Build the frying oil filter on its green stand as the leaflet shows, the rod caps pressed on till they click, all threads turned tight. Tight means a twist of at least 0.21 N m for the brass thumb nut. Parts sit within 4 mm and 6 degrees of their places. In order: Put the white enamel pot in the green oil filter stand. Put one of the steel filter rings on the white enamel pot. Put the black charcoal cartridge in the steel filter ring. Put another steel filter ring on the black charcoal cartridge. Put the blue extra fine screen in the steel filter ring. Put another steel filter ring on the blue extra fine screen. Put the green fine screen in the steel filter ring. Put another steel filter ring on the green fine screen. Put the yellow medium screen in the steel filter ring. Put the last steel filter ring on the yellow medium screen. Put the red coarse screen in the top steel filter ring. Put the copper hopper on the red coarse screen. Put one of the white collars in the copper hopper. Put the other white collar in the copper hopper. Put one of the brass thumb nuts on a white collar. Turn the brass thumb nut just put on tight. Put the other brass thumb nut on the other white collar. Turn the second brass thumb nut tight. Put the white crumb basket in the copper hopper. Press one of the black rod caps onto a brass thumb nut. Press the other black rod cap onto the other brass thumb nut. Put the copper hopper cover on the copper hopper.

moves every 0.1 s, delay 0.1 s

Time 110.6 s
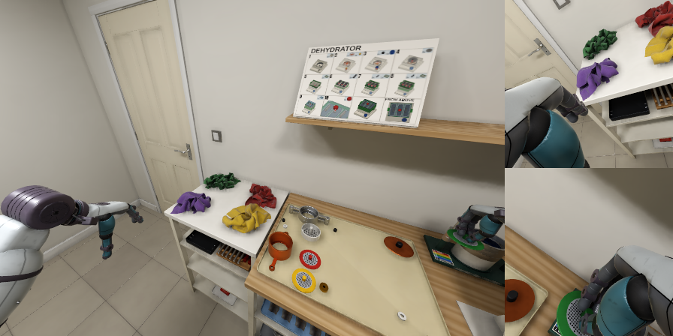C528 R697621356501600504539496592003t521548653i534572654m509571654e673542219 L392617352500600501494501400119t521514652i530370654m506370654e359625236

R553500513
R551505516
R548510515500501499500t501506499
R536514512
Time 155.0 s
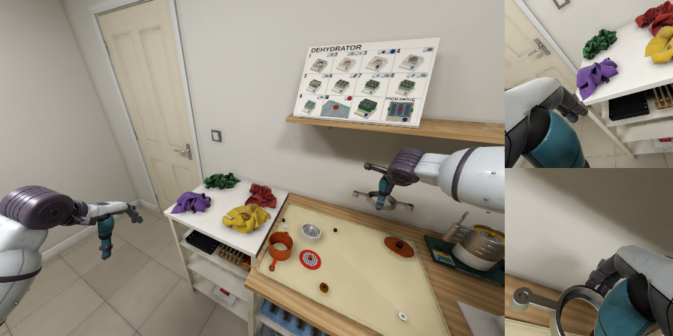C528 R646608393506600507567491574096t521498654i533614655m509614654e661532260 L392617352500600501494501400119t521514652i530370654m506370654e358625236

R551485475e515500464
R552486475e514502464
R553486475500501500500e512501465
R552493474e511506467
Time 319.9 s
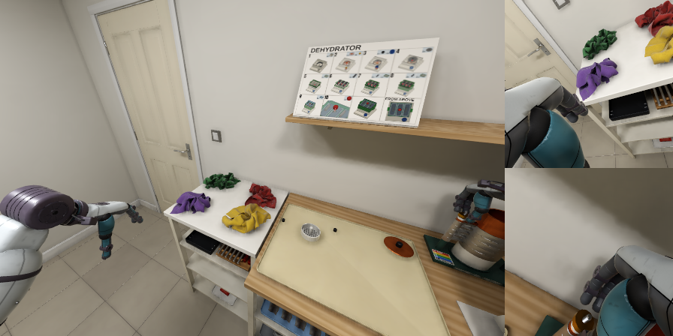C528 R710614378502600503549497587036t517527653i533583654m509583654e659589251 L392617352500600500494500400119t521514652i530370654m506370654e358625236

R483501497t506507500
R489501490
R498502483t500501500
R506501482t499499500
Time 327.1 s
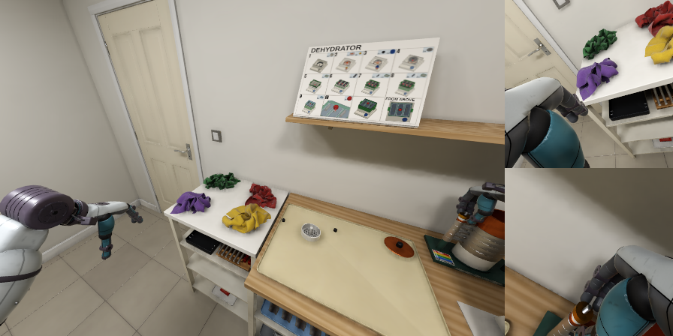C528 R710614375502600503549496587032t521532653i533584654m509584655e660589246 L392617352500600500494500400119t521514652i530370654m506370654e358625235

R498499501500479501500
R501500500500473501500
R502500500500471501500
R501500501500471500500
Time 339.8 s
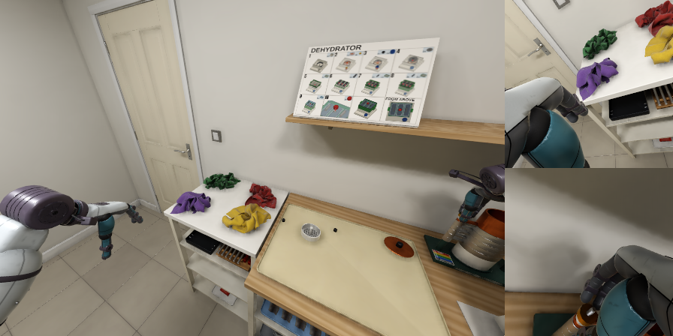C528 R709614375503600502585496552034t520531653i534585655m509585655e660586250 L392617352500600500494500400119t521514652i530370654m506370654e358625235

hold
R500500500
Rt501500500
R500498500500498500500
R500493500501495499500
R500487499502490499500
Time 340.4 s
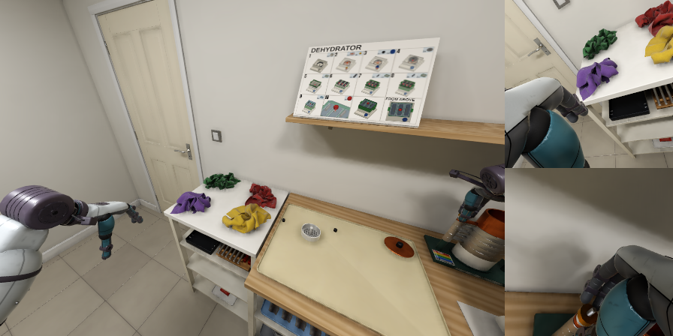C528 R709613375503600502584496554034t521531653i534585654m509585655e660586249 L392617352500600500494500400119t521514652i530370654m506370654e358625235

R500483499503485498500
R498480493503484498500
R491481481502487499500
R479485473501491500500e514491460
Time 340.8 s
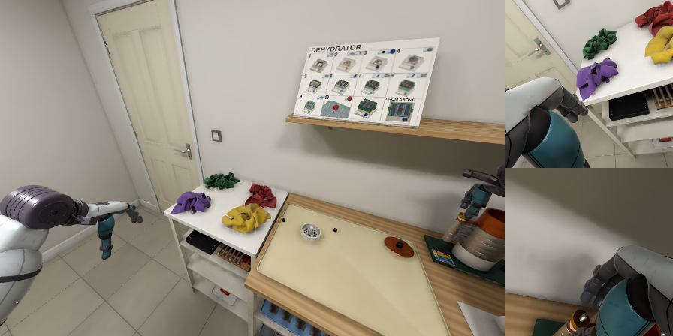C528 R708607374505600506573492568034t521531653i534585654m509585655e662584244 L392617352500600500494500400119t521514652i530370654m506370654e358625235

R465494474501494500500
R453503484500494501500t500502500i500497500m500497500
R446509500500494501500i500499500m499498499
R443513512500493501500t501508499i499497500m499496499
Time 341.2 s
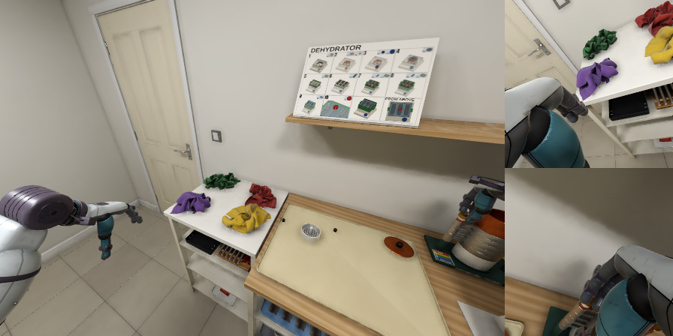C528 R691605366505600508565490575031t521532653i534583654m509583654e667583230 L392617352500600501494501400119t521514652i530370654m506370654e358625236

R442517516499493501500t500501500i500499500m500499500
R443516516499493501500t500502500i500498500m500498500
R444515514500493500500t499498500i501500500m500501500e492512513
R444514514500493500500t500499500m500501500e492512514
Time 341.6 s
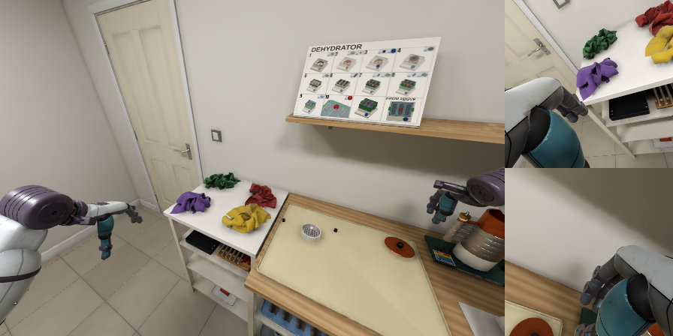C528 R670611371505600508559491580026t522535653i534582654m509581654e664587233 L392617351500600500494500400119t521514652i530370654m506370654e358625235

R445514514500493500500e491513516
R444517515500493501500i499500500e489516519
R444515516500493500500
R444514515500492500500
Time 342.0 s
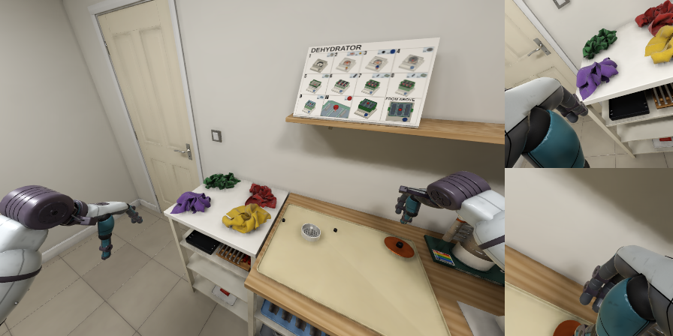C528 R648617377504600509551490586028t522534653i534582654m509582654e661593239 L392617352500600500494500400119t521514652i530370654m506370654e358625235

R444515515500492500500
R444515514500492500500
R444515515500491500500
R444516515500490500500e484513521
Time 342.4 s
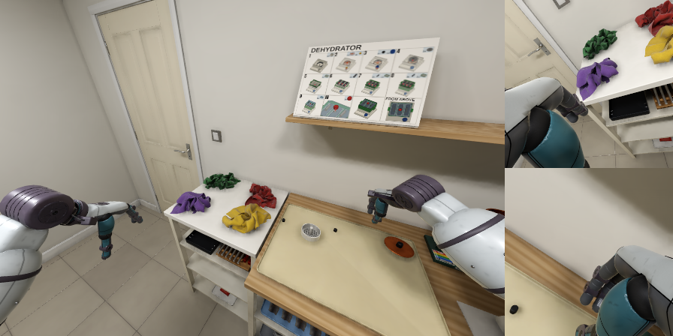C528 R625623383504600509541490591028t522534653i533582654m509582654e654600248 L392617352500600500494500400119t521514652i530370654m506370654e358625236

R445516515500489500500
R445515514501489500500
R444517514501490500500
R445517514500493500500
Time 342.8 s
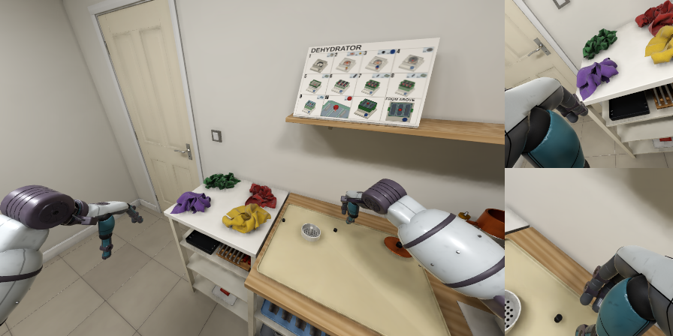C528 R603630389503599510527490596028t522534653i533582654m509582654e647606257 L392617352500600500494500400119t521514652i530370654m506370654e358625236

R447518514500496500500e475515525
R453518513e476513522
R464517509e480512516
R477512506e486509510
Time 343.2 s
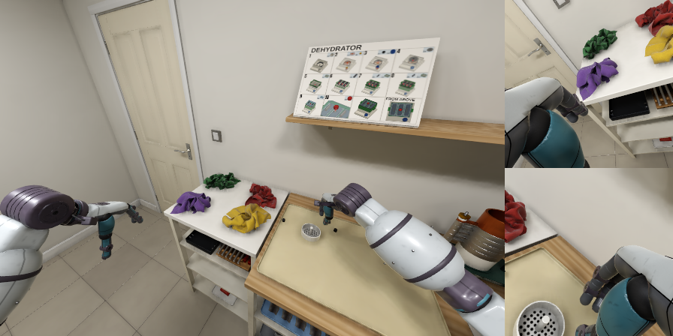C528 R581637394503599510522490597028t522534653i533582654m509582654e635613268 L392617352500600500494500400119t521514652i530370654m506370654e359625235

R490507502
hold
hold
hold
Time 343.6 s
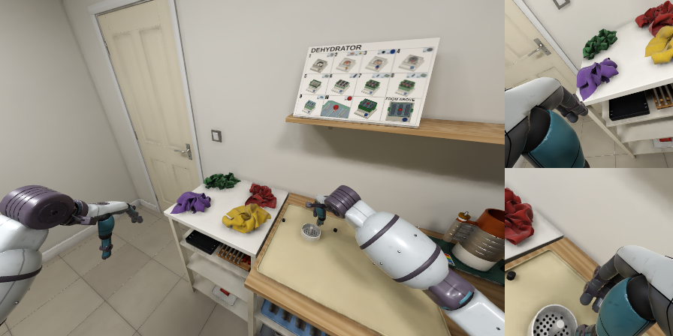C528 R579639395503599510522490597028t522534653i533582654m509582654e633614270 L392617352500600501494501400119t521514652i530370654m506370654e358625236

R497510501
R494520502
R491531502
R491532503
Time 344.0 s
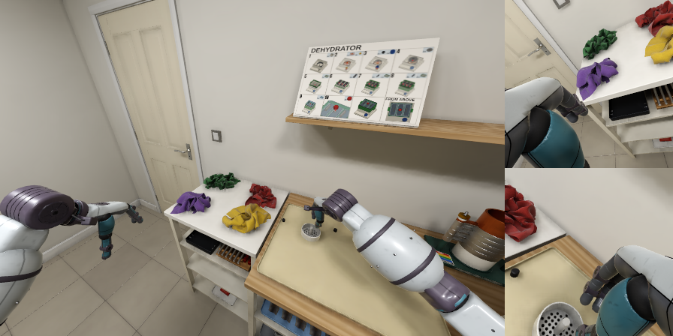C528 R577644395502599510522490597028t522534653i533582654m509582654e632616269 L392617352500600500494500400119t521514652i530370654m506370654e358625236

R492527502
R495519501
R498514501
R498512500
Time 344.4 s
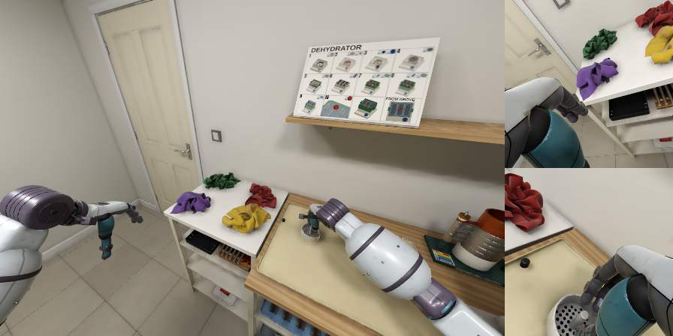C528 R574654396503599510522490597028t522534653i533582654m509582654e629620268 L392617352500600500494500400119t521514652i530370654m506370654e358625235

R499508500e501501499
hold
hold
hold
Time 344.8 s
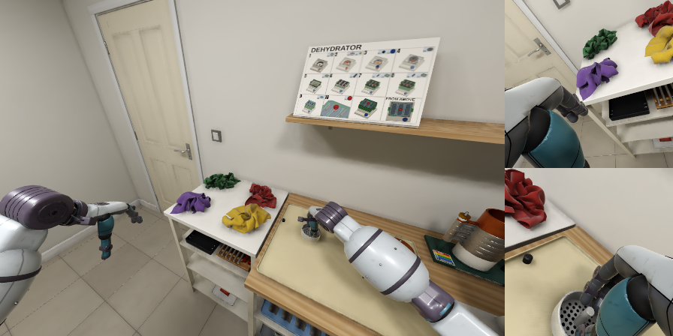C528 R574657396502599510522490597028t522534653i533582654m509582654e629621268 L392617352500600500494500400119t521514652i530370654m506370654e358625235

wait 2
Ri500499500m500499500
Rt500503500i500496500m500496500
hold
Rt500503500i500495500m500496500
Rt500503500i500495500m500496500
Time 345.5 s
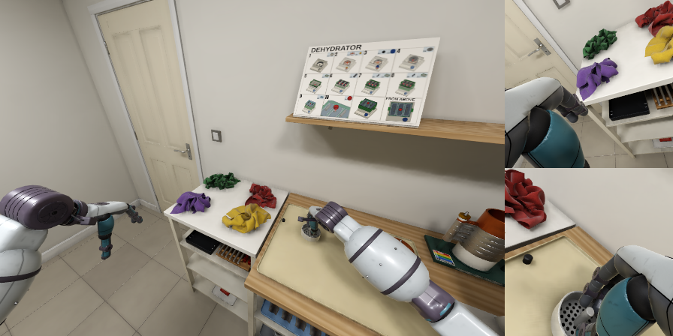C528 R574657396502599510522490597022t522537653i533578654m509579654e629621268 L392617352500600500494500400119t521514652i530370654m506370654e358625235

Ri500495500m500496500
Rt499503500i500495500m500496500
Ri500495500m500496500
Rt500503500i500495500m500496500
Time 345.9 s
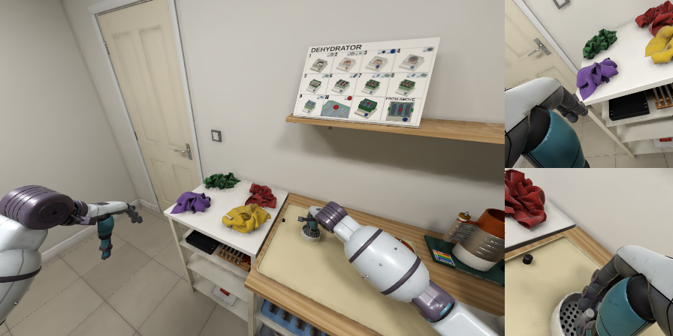C528 R574657396502599510522490597012t521540653i533571655m509573654e629621268 L392617352500600500494500400119t521514652i530370654m506370654e358625235

Rt500503500i500495500m500496500
Rt500503501i500494500m500495501
Rt500503500m500495500
Rt500501499i500499499m500500499
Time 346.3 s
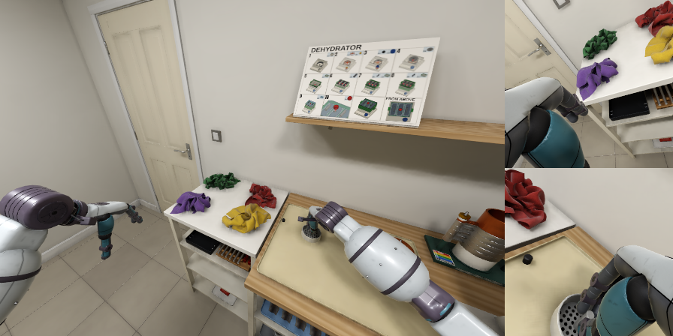C528 R574657396502599510522489597005t521542654i534566655m509569655e629621268 L392617352500600500494500400119t521514652i530370654m506370654e358625235

Rt501505498i499498498m500499498
hold
Rt501505499m500498499
Rt500504499
